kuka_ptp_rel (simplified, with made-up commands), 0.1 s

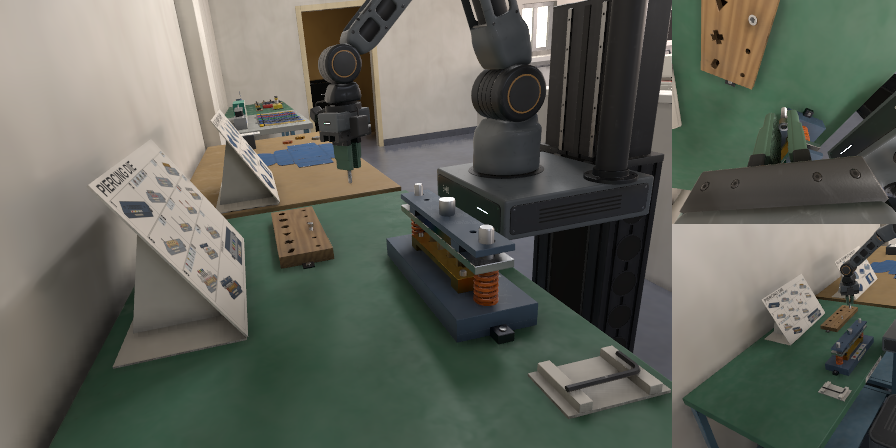R joints -3 10 123 0 46 -121, 421 22 182, 1 0 -100, -82 -57 0, 12. Torso joints 569. Base. Camera 592 870 371, -14 -93 -34, -98 19 -11

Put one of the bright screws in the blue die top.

PTP_REL {A1 -2.21, A2 -1.45, A3 0.96, A4 -0.73, A5 0.70, A6 -4.90}
GRIP(0.0)
